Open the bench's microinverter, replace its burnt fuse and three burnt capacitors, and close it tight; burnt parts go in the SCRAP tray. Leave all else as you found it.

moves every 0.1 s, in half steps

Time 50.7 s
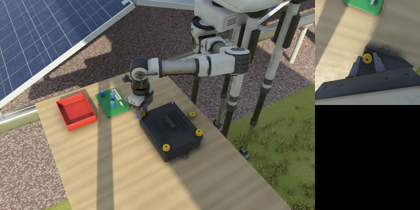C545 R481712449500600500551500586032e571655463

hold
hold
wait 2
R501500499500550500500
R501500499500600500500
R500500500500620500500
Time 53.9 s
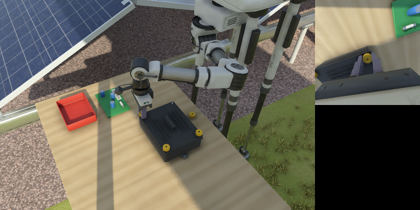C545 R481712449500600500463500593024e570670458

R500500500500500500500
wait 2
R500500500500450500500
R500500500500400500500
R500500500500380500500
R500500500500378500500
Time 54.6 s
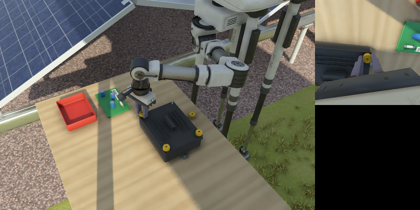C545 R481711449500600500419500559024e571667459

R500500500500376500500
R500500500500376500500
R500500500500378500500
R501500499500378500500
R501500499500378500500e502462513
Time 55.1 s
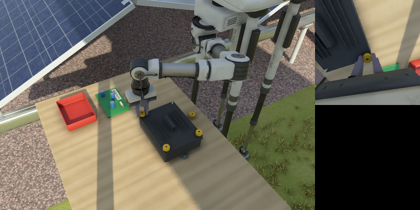C545 R481711449500600500412500453024e571660461

R501500499500376500500
R501500499500376500500e499488504
R501500499500378500500e500500500
R503500500500378500500e503502500
R503500500500376500500e501504499
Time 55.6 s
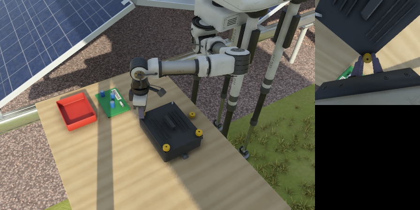C545 R481711449500600500504500400024e571655462

R503500500500376500500
R501500501500378500500e503502500
R501500501500378500500e501504499
R501500501500378500500e501498501
R501500501500378500500e500500500
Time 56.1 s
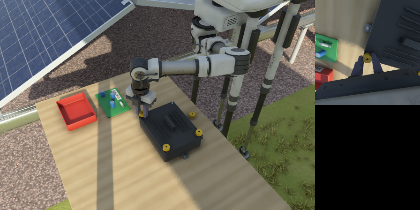C545 R481711449500600500592500460024e571655462

R501500501500376500500e501496501
R501500501500376500500e500508497
R501500501500378500500
R501500501500378500500e501498501
R500500500500386500510e500506497
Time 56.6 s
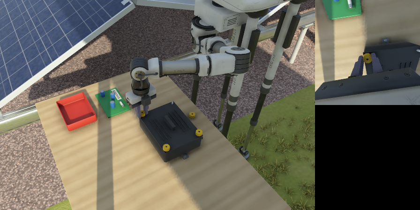C545 R481711449500600500576500565024e571654463

R500500500500426500508
hold
hold
hold
hold
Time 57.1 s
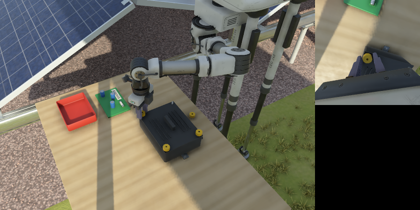C545 R481711449500600500551500586032e571655462

hold
hold
R500500500500548500500
R500500500500598500500e498530490
R499500501500622500500
R499500501500624500500
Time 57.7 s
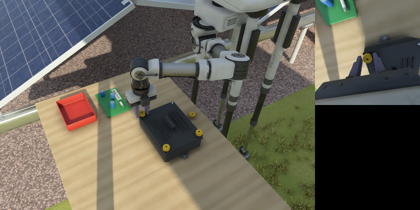C545 R481711449500600500589500545032e571660461

R500500500500622500500
R500500500500622500500
R500500500500622500500
R499500501500624500500
R500500500500624500500
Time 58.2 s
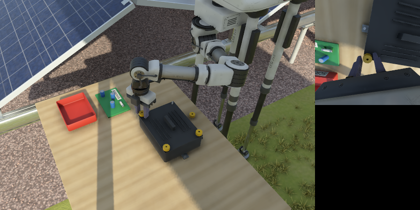C545 R481711449500600500572500431032e571667459

R500500500500622500500e500498500
R501500499500622500500
R500500500500622500500
R500502500500622500500e499508499
R500500500500622500500e504486504
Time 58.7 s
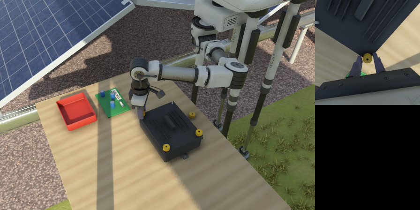C545 R481711449500600500470500405032e570668459

R501498501500624500500
R500498500500624500500
R499502499500622500500e501494501
R500502500500622500500
R501498501500622500500
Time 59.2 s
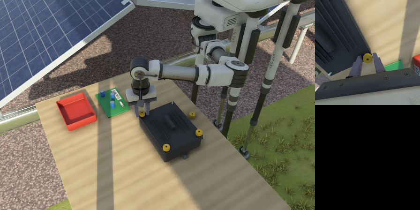C545 R481711449500600500401500486032e571667459

R500500500500624500500e499506499
R500500497499624499500e497484503
R500500500499614499483
R500500500500572500500
R500502500500528500500
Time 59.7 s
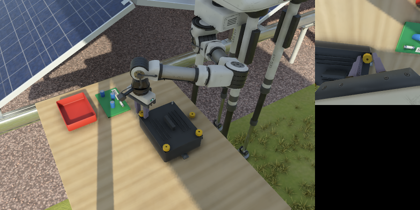C545 R481711449500600500426500568026e571668459

hold
hold
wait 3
R500500500500450500500
R500500500500400500500
R500500500500380500500
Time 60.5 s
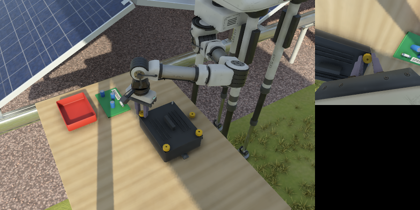C545 R481711449500600500413500549024e571666459

R500500500500378500500
R500500500500376500500e502466510
R500500500500376500500
R500500500500378500500
R500500500500378500500
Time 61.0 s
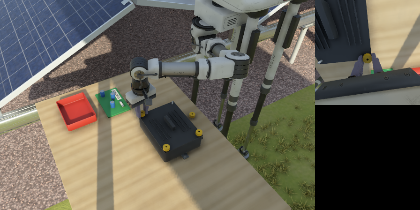C545 R481711449500600500418500443024e571658461

R500500500500378500500
R500500500500378500500e501494501
R500500500500376500500
R500500500500376500500e503508497
R500500500499378501500e501506499
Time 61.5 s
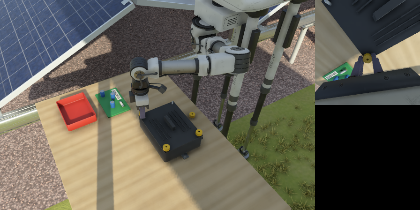C545 R481711449500600500527500404024e571655462

R500500500500378500500e501498501
R500500500500376500500e500500500
R500500500499376499500e501496501
R500500500500378500500e501506499
R500500500500378500500e501498501
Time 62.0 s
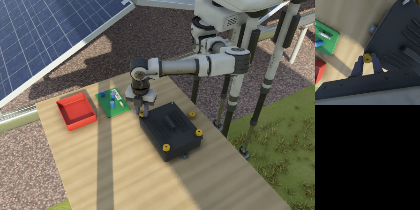C545 R481711449500600500598500482024e571655462

R500500500499378499500e500498500
R500500500499376499500e499502499
R500500500499376499500
R500500500499386499510
R500500500500428500508
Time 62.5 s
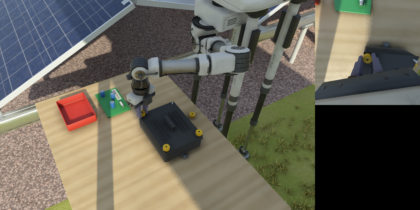C545 R481711449500600500561500579024e571653463

R500500500500472500500
hold
hold
hold
hold
hold
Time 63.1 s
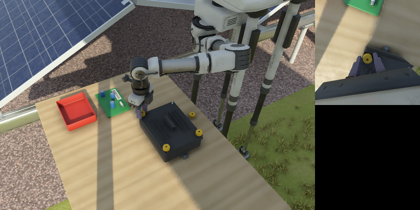C545 R481711449500600500551500586032e571651464

R500500500499550499500
R500500500499600499500e501534487
R500500500501620499500
R500500500501622499500
R500500500500622500500
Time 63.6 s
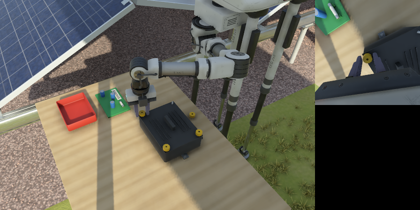C545 R481711449501600500597499524032e571658461

R500500500500624500500
R500500500500624500500
R500500500500622500500
R501500501500622500500
R500500500500622500500
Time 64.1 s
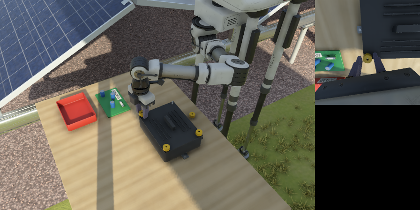C545 R481711449500600500555500417032e571665459

R500500500501622499500
R500500500501624499500e497498500
R500500500500624500500
R500500500500622500500
R500500500500622500500e501496501
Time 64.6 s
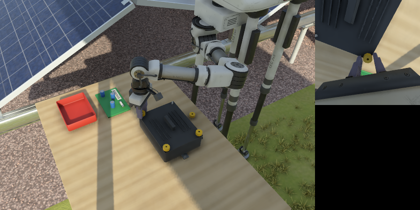C545 R481711449500600500459500409032e570668459

R500500500500622500500e503488503
R500500500500622500500
R500500500501624499500
R499502499501624499500e499492501
R500500500500622500500
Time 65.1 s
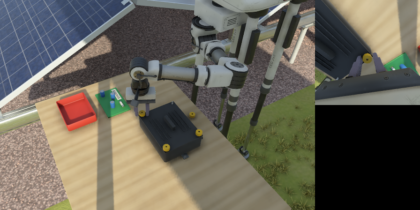C545 R481711449500600500400500509032e570668459

R501498499500622500500
R500500500500614500483e500502500
R500502500500572500500
R501500501500528500500
hold
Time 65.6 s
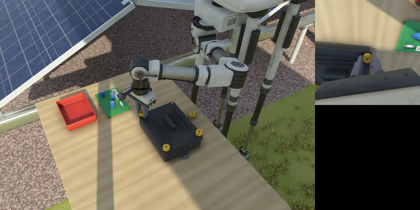C545 R481711449500600500427500568025e571668459

hold
hold
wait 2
R500500500500450500500
R500500500500400500500
R500500500500380500500
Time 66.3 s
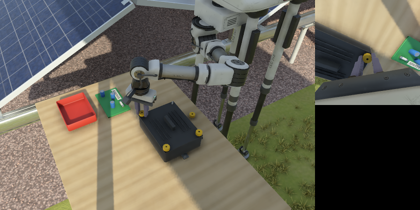C545 R481711449500600500404500528024e571666459

R500500500500378500500
R500500500500378500500
R501500499500378500500e502464510
R501500499500378500500
R501500499500378500500
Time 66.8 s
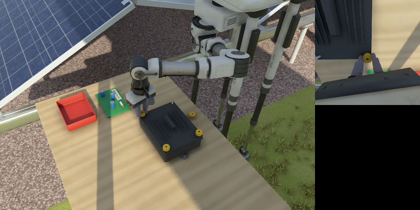C545 R481711449500600500432500427024e571658461

R501500499500378500500e499480507
R503500500500376500500e500494503
R503500500500376500500
R503500500500378500500e501504499
R503500500499378499500e501504499
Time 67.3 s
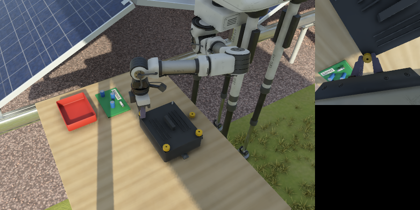C545 R481711449500600500536500407024e571655463

R501500501499378499500e500506497
R501500501500378500500e501504499
R501500501500378500500
R501500501499378499500e500500500
R501500501500378500500
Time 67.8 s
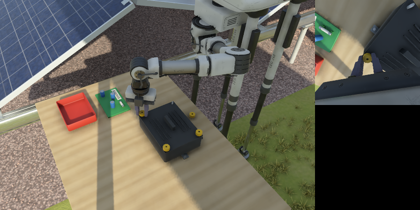C545 R481711449500600500600500492024e571655462

R501498501500378500500e501498501
R501496501500376500500e500502500
R500496503500376500500
R501496501500386500500e499502499
R500496500500428500500e498516493
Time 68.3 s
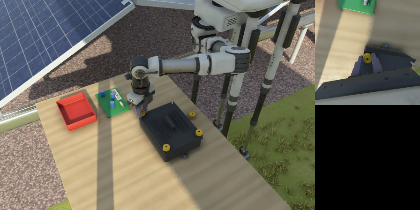C545 R481710449500600499556501583024e571654463

R500500500500472500500
hold
R499500501
R500496500
R500484500500504500500
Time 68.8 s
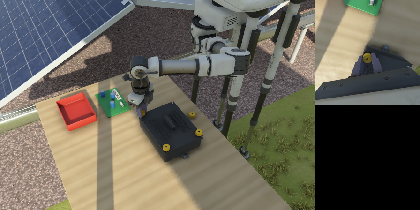C545 R481710449500600499552500586024e571655462

R499472501500510500500
R492472509500540500500
R483478515501574499500
R474486525501598499500
R467494532500606500500
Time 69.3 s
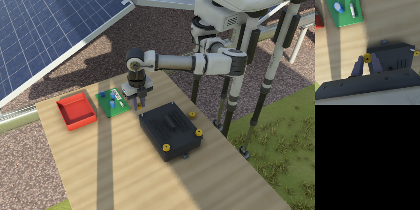C545 R478704452500600500585500552024e568656462

R466502534500610500500
R467508532500612500500e466532487
R473516526500612500500e471538487
R478524523500610500500e476540488
R485532516500610500500
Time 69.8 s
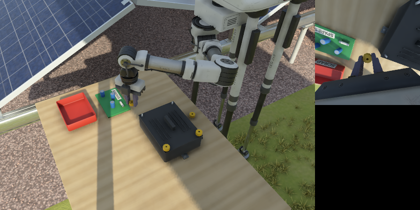C545 R470708461500600499585500447024e560664458

R489538512500612500500
R495546506500612500500
R497552503500612500500
R500554500501610499500
R500550500501604499500
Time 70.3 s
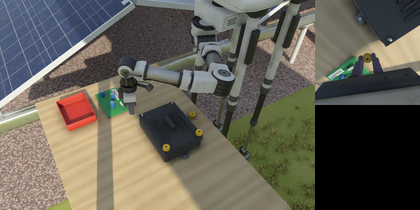C545 R469721462500600500500500400024e558675456

R500542500500586500500
R500536500500564500500
R500528500500536500500
R500524500500514500510
R500514500500502500508
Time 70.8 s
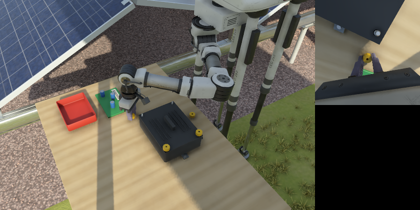C545 R469729462500600500460500408024e559681456

hold
hold
hold
hold
hold
hold
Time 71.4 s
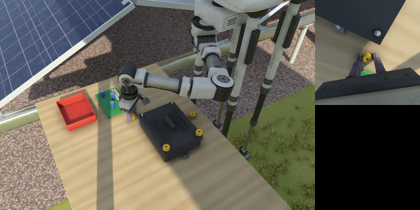C545 R469729462500600500461500408032e559681456

R500480500500502500500
R501456499500510500500
R504426496500534500500e503442506
R508406486500558500500e507424510
R520400467500576500500e519420515
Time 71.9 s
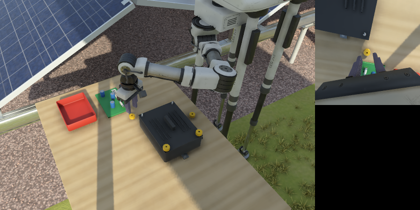C545 R470712460500600500435500424032e559671457

R534412447501584499500e527440515
R550440423500582500500e540452516
R559470408500578500500e546482510
R565490402500572500500e543496507
R565498399500570500500e537494507
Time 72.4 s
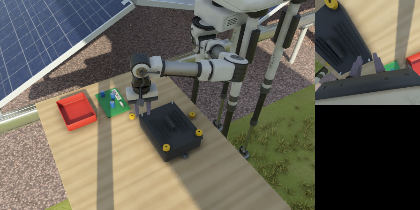C545 R484701437500600500401500484032e569662460

R565500399499568499500e530498506
R565500399499568499500e518510501
R563502400499566499500e513516498
R559502405500564500500
R549504425500554500500
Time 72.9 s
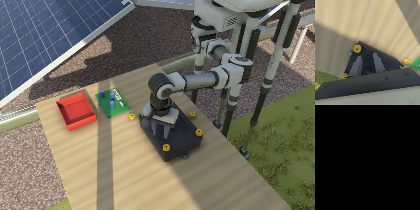C545 R501701412500600501409499542032e574664460

R535508445499542499500
R517512470497528500500
R505514489497516500500
R500510497499508499500
hold
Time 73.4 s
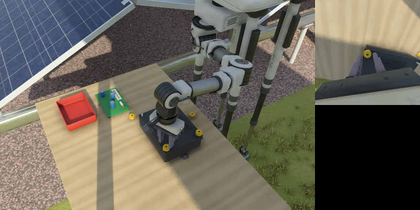C545 R504704406500600500419500559032e575666460

R500500500500500500500
hold
hold
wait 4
R501512501500504500500
R501522501500508500500
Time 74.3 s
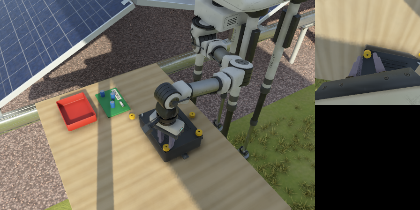C545 R504705406500600500420500560032e575666460

R501528501500508500500
R501528501
R501526501
R500520500
R500512500
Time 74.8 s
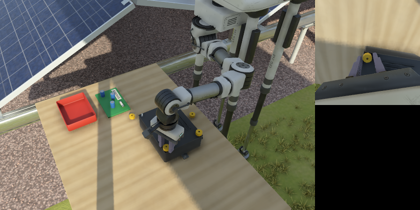C545 R505711406500600500422500562032e577670460

hold
hold
R500500500500500500483
hold
hold
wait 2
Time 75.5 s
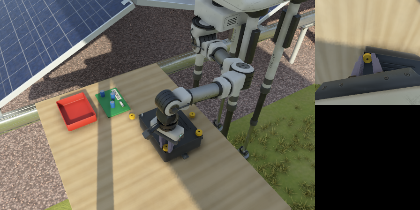C545 R505712406500600500422500562023e577670460

hold
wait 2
R499500501500452500500
R499500501500402500500
R500500500500378500500
R500500500500376500500
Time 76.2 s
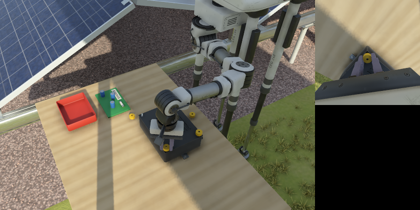C545 R505712406500600500400500499023e577669460

R500500500500376500500
R500500500499378501500
R500500500499378501500
R500500500499376501500
R500500500499376501500
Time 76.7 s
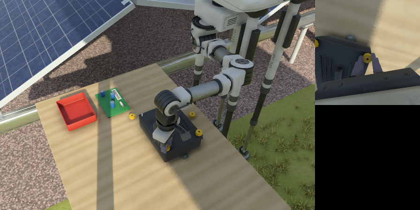C545 R504712406501600500457500409023e576666460

R500500500499378501500
R501500501499378501490
R501500501499376501500
R501500501499376501500
R501500501499378501500
